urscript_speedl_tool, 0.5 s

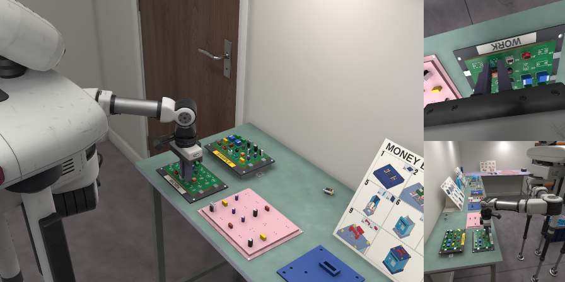R -71 908 1254, 0 100 0, -57 0 82, 12. Base. Camera 953, 0 53 85, 100 -1 0

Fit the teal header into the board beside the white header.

speedl(in_tool([0.001, -0.001, 0.024, 0.00, 0.00, 0.00]), a=5)
rq_move(255)
set_base([0.000, 0.000, 0.000])
